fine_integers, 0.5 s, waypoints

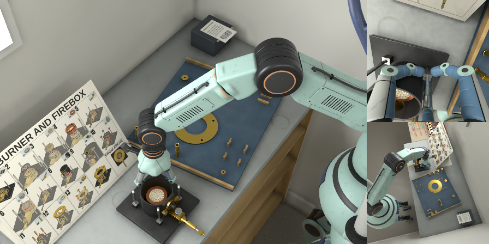R 468 376 40, 0 2 -100, -27 -96 -2, 13, tips 0 -15 132, 13 7 132, -11 7 132. Base. Camera -48 901 1229, 39 -49 -78, -79 -61 0
46807,37623,4034,-30948,4284,-40,1325,0,-1533,13180,1347,713,13177,-1149,669,13197,0,0,0

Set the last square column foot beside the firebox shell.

46760,37628,1749,-30942,4279,-60,0,0,-1229,12976,849,417,12880,-647,274,12897,4,1,1
